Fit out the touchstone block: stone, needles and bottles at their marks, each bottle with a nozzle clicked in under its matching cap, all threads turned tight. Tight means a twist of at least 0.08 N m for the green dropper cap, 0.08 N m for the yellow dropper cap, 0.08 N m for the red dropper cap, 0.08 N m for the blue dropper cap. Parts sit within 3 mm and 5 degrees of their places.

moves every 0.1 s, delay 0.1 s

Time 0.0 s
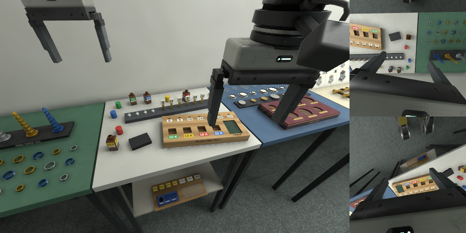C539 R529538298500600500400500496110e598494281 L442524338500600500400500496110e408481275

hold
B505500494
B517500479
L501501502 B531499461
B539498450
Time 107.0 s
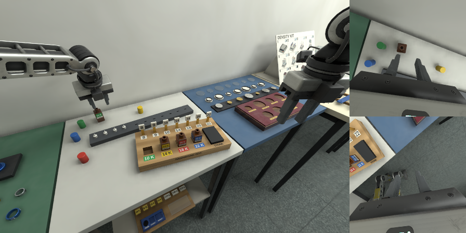C539 R574558321500600500600500504040e618510264 L417578371477591533582500557040e401512289

L490510504
L498506501500499501500
hold
hold
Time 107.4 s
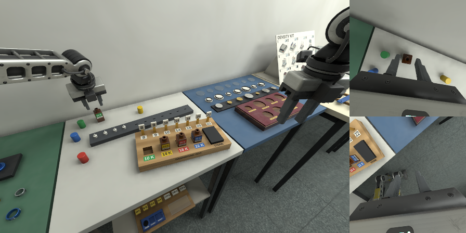C539 R574558321500600500600500504040e618510264 L413581373476591533581500558040e401514289

L500500500
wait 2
L500506501
L500513501
L500518501
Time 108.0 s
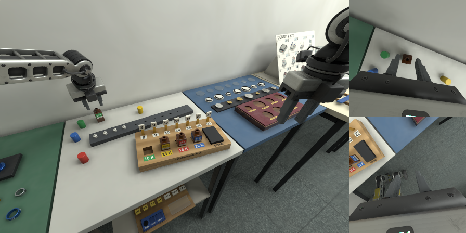C539 R574558321500600500600500504040e618510264 L413583373476591533581500558040e401515290

L500519500500501500500
L500517500
L499513500
L500507500
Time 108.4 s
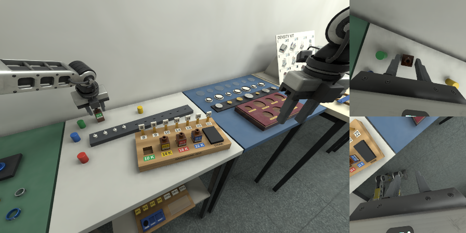C539 R574558321500600500600500504040e618510264 L413591373476591533582500558040e402518291

hold
hold
L500500500500500500486
hold
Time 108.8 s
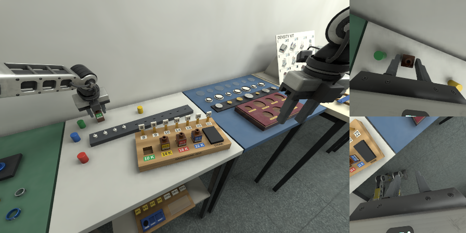C539 R574558321500600500600500504040e618510264 L413592373476591533582500558040e402519291

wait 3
L500500500500500500496
hold
hold
L500491500
L501481499
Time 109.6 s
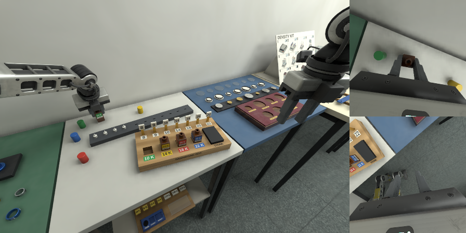C539 R574558321500600500600500504040e618510264 L413591373476591533582500558029e402518291

L506474495
L512472490500502500500e496480493
L521478484500503500500
L529487478500504500500
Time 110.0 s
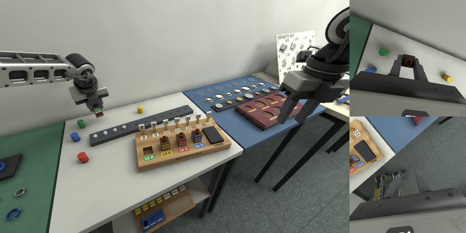C539 R574558321500600500600500504040e618510264 L417580370477591534583500556029e400511288

L535494473500505500500
L538498470500506500500
L540501469499506500500
L540501469499506500500
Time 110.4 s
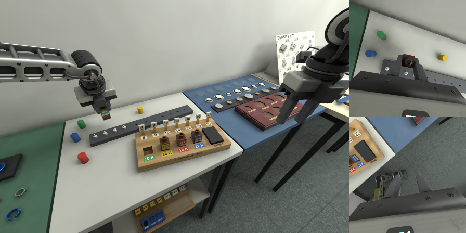C539 R574558321500600500600500504040e618510264 L432578358480591536587500549029e399507286

L540500469500506500500e508489501
L539500469500506500500
L539501468499506500500
L540501468499506499500
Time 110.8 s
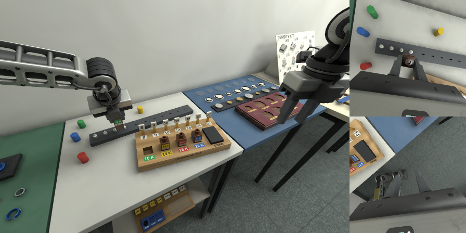C539 R574558321500600500600500504040e618510264 L450578344483591538591500541029e403502287

L540501469500506499500
L540501470500506500500
L536501471499506500500e524493509
L531503475499505500500
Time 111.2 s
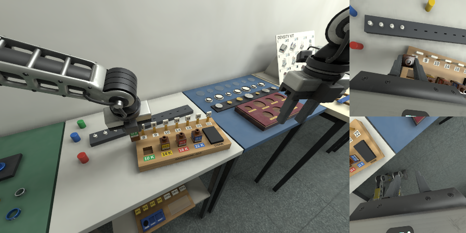C539 R574558321500600500600500504040e618509264 L468579330486591539595500533029e412500291

L520506484500503500500
L510509493
L503507498
hold
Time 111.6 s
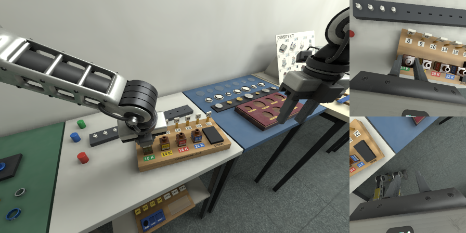C539 R574558321500600500600500504040e618510264 L475582324488591539596500529029e417501293

hold
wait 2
L500501500
L500503500
L500505500
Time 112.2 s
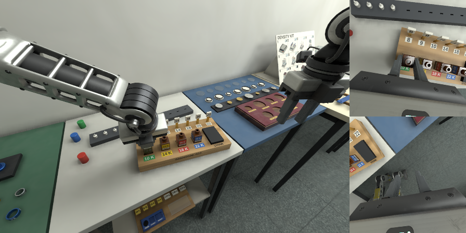C539 R574558321500600500600500504040e618510264 L475582324488591539596500529029e417501294

L500506500
hold
hold
hold
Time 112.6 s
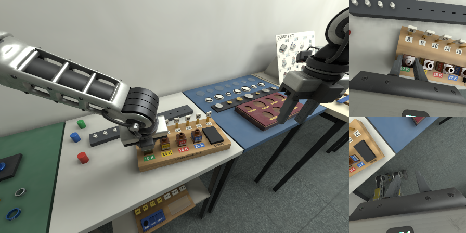C539 R574558321500600500600500504040e618510264 L475584324488591539596500529029e418502294

L500505499
L500509500
L500509500
L500506500
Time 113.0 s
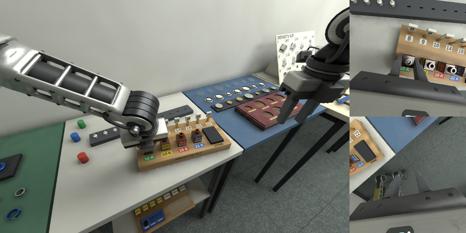C539 R574558321500600500600500504040e618510264 L475587324488591539596500529029e418504295

L500504500
L500502500500500500511
hold
hold
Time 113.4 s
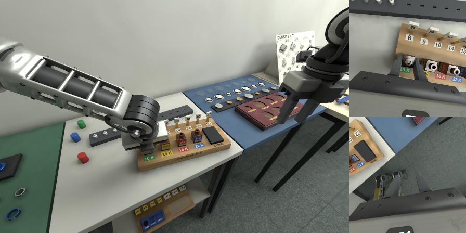C539 R574558321500600500600500504040e618510264 L475588324488591539596500529029e418504295

hold
hold
hold
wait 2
L500489500
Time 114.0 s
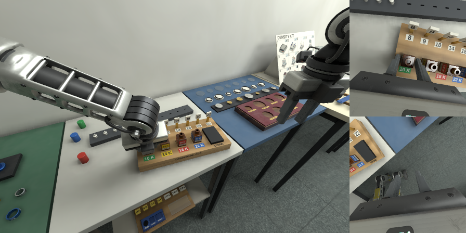C539 R574558321500600500600500504040e618510264 L475588324488591539596500529040e418504295

L500477500
L499465500e492478488
L495460502499500500481
L480476507498498499500
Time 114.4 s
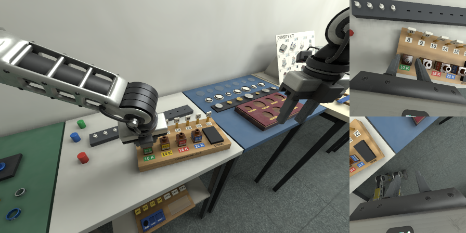C539 R574558321500600500600500504040e618510264 L475576324488591539596500529038e415497291

L463498513497497498500
L454511516495496498500
L452514517495495498500
L451514517496495499500e470513484
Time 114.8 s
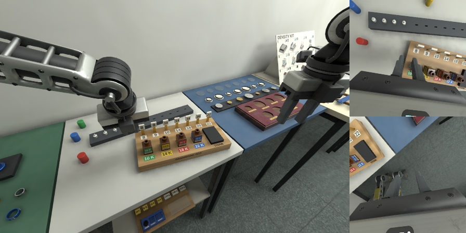C539 R574558321500600500600500504040e618510264 L458575330489594533594499534021e400502284

L451515517496496499500e474512484
L451514517495496498500e478514486
L452514517495495498500e482513488
L454514516496495499500
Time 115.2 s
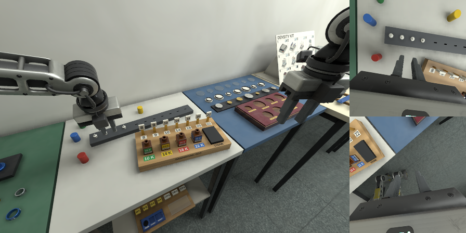C539 R574558321500600500600500504040e618510264 L437582338490596525592499540021e390507278

L460513514497496499500
L474513509498498499500
L488513504
L496508502
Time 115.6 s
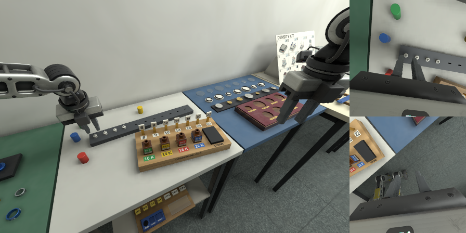C539 R574558321500600500600500504040e618510264 L422588343490597520590500544021e387512276

hold
hold
hold
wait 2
L500506500
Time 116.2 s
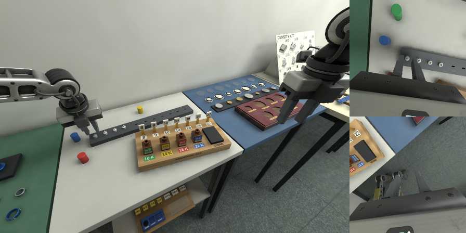C539 R574558321500600500600500504040e618510264 L421589343490597521590500544021e387512276

L500513500
L500515500
L500512500
L500506500
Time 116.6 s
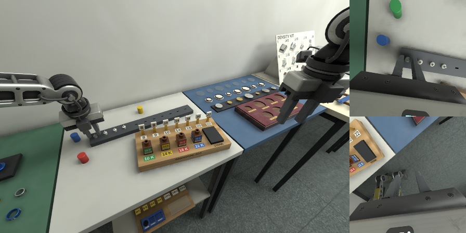C539 R574558321500600500600500504040e618510264 L422594343490597521590500544021e387515278

L500502500
hold
L500500500499500500479
hold
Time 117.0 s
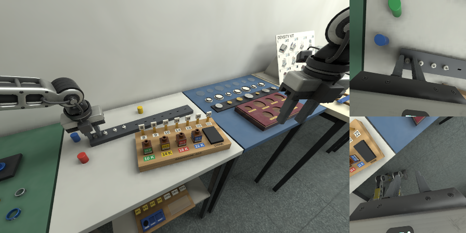C539 R574558321500600500600500504040e618510264 L422595343490597520590500544019e388515278

hold
hold
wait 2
L500491500
L502481500
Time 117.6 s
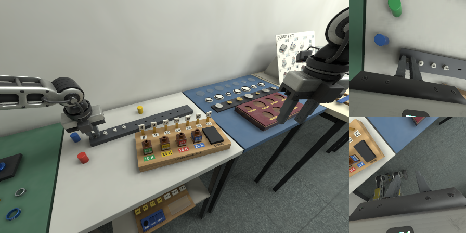C539 R574558321500600500600500504040e618510264 L422594343490597520590500544011e387514278

L507473498501502500500
L514471495500504500500
L525475491500507500500
L535481488500510500500
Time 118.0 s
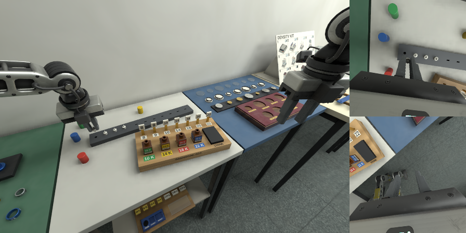C539 R574558321500600500600500504040e618510264 L428582341491597521592500538011e388510276

L542487485499511500500
L546491484499512500500
L548493484500514500500
L548493484500514500500
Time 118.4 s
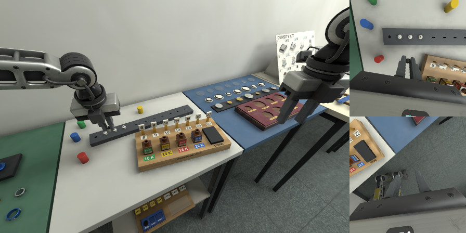C539 R574558321500600500600500504040e618510264 L448577334495597522598501520011e394506281

L548493483500513499500e522490514
L547494483500513499500e525489514
L544494485500512500500
L538497487499511500500
